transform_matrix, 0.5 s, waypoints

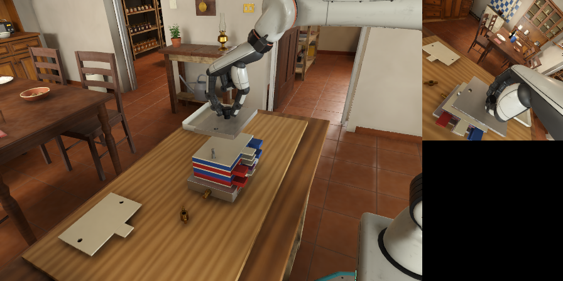R 596 -11 242, 0 1 -100, 100 -1 0, 18, tips 21 48 175, 34 86 177, 8 89 178, -14 60 80, -31 59 72. Base. Camera 302 627 566, 41 -75 -52, -89 -46 -5
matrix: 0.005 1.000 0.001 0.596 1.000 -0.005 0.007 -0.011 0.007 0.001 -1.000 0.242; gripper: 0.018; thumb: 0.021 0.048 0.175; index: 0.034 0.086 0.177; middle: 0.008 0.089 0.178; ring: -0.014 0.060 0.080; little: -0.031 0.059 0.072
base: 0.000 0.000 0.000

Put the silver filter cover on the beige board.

matrix: 0.005 1.000 0.000 0.581 1.000 -0.005 0.009 -0.130 0.009 0.000 -1.000 0.231; gripper: 0.004; thumb: 0.025 0.083 0.161; index: 0.031 0.070 0.172; middle: 0.008 0.069 0.169; ring: -0.015 0.061 0.079
